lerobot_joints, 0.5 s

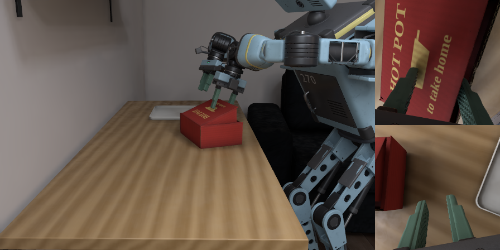R joints 107 61 -69 128 69 -80 52, 503 -231 154, 46 17 -87, 26 -97 -6, 25. L joints 125 16 -95 102 73 -84 -3, 524 12 117, 34 0 -94, -94 1 -34, 51. Torso joints 360. Base. Camera 1071 1325 404, -30 -92 -24, -95 31 -1
{"right_j1.pos": 106.6, "right_j2.pos": 61.1, "right_j3.pos": -69.0, "right_j4.pos": 127.9, "right_j5.pos": 69.4, "right_j6.pos": -79.9, "right_j7.pos": 51.5, "right_grip.pos": 23, "left_j1.pos": 124.8, "left_j2.pos": 16.3, "left_j3.pos": -94.7, "left_j4.pos": 102.2, "left_j5.pos": 73.4, "left_j6.pos": -84.3, "left_j7.pos": -3.0, "left_grip.pos": 46, "t1.pos": 359.5, "forward.pos": 0.0, "left.pos": 0.0, "turn_left.pos": 0.0}

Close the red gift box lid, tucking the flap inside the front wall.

{"right_j1.pos": 106.6, "right_j2.pos": 61.0, "right_j3.pos": -69.1, "right_j4.pos": 127.7, "right_j5.pos": 69.4, "right_j6.pos": -79.8, "right_j7.pos": 51.4, "right_grip.pos": 23, "left_j1.pos": 120.5, "left_j2.pos": 13.1, "left_j3.pos": -90.5, "left_j4.pos": 86.9, "left_j5.pos": 91.4, "left_j6.pos": -90.0, "left_j7.pos": -16.7, "left_grip.pos": 68, "t1.pos": 359.4, "forward.pos": 0.0, "left.pos": 0.2, "turn_left.pos": 0.0}
